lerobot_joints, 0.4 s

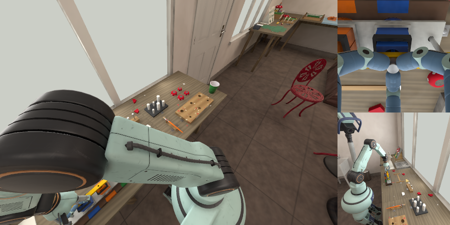R joints -53 36 99 -8 41 -1, 304 421 106, 1 1 -100, 49 87 1, 10, tips 0 -14 132, 11 6 132, -11 5 132. Torso joints 298. Base. Camera 24 155 725, 44 -45 -78, -72 -70 0
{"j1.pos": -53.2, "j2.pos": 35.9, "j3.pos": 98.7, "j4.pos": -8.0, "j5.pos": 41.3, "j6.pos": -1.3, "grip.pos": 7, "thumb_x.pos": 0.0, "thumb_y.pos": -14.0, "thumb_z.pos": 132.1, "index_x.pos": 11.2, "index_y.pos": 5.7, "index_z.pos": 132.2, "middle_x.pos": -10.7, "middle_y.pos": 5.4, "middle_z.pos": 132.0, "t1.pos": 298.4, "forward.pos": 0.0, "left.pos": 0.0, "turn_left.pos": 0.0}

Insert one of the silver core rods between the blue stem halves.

{"j1.pos": -53.2, "j2.pos": 35.9, "j3.pos": 98.7, "j4.pos": -8.0, "j5.pos": 41.2, "j6.pos": -1.3, "grip.pos": 17, "thumb_x.pos": 0.0, "thumb_y.pos": -21.4, "thumb_z.pos": 132.1, "index_x.pos": 18.5, "index_y.pos": 10.2, "index_z.pos": 132.4, "middle_x.pos": -18.0, "middle_y.pos": 10.3, "middle_z.pos": 132.0, "t1.pos": 298.4, "forward.pos": 0.0, "left.pos": -0.1, "turn_left.pos": 0.0}
